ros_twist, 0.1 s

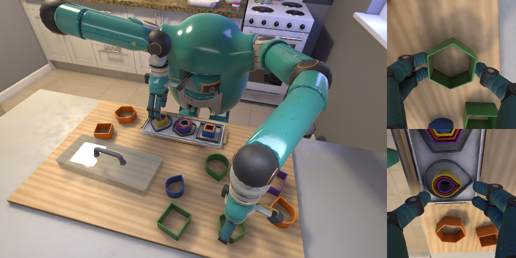R 346 -100 951, 0 -6 -100, 100 0 0, 57, tips 0 -38 145, 12 37 147, -12 37 147. L 662 194 904, -1 0 -100, 95 -33 -1, 61, tips 0 39 145, 12 -39 147, -12 -39 147. Base. Camera 906 135 1424, -72 -14 -68, -23 97 4

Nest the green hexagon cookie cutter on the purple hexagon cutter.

right_twist: {linear: {x: 0.204, y: 0.055, z: 0.062}, angular: {x: 0.05, y: 0.00, z: -0.92}}
right_gripper: {position: 0.066}
right_thumb: {thumb_x: 0.000, thumb_y: 0.000, thumb_z: 0.000}
right_index: {index_x: 0.000, index_y: 0.000, index_z: 0.000}
right_middle: {middle_x: 0.000, middle_y: 0.000, middle_z: 0.000}
left_twist: {linear: {x: -0.056, y: -0.034, z: 0.108}, angular: {x: 0.00, y: 0.00, z: 0.00}}
left_gripper: {position: 0.058}
left_thumb: {thumb_x: 0.000, thumb_y: 0.000, thumb_z: 0.000}
left_index: {index_x: 0.000, index_y: 0.000, index_z: 0.000}
left_middle: {middle_x: 0.000, middle_y: 0.000, middle_z: 0.000}
cmd_vel: {linear: {x: 0.000, y: 0.000}, angular: {z: 0.00}}
